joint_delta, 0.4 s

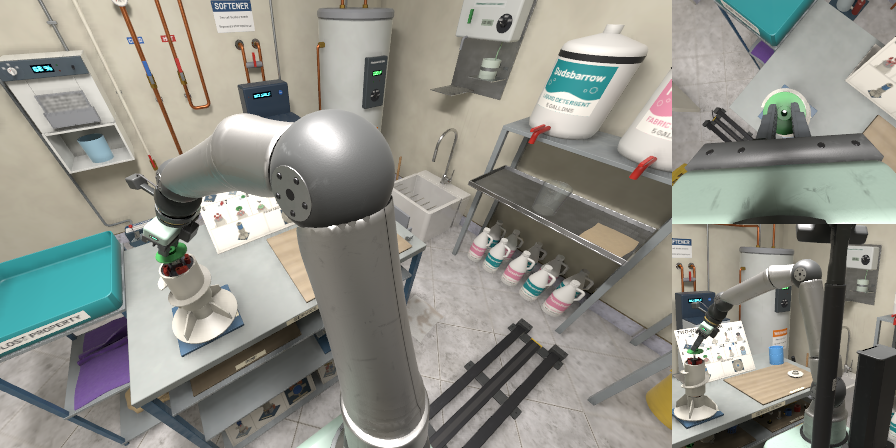R joints 5 15 23 104 16 36 141, 572 195 304, 37 37 -85, 70 -71 0, 19. Torso joints 535. Base. Camera 4 104 736, 64 -41 -65, -54 -84 0

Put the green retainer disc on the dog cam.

R498506503502490487507481
